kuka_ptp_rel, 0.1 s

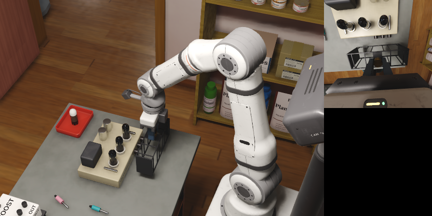R joints 16 10 130 0 40 -23, 421 -105 983, 0 0 -100, 10 -99 0, 24. Torso joints 507. Base. Camera -14 794 2162, 28 -62 -73, -91 -41 0

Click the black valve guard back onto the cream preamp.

PTP_REL {A1 -0.73, A2 -0.99, A3 -2.41, A4 -0.01, A5 3.43, A6 0.75}
GRIP(0.2)
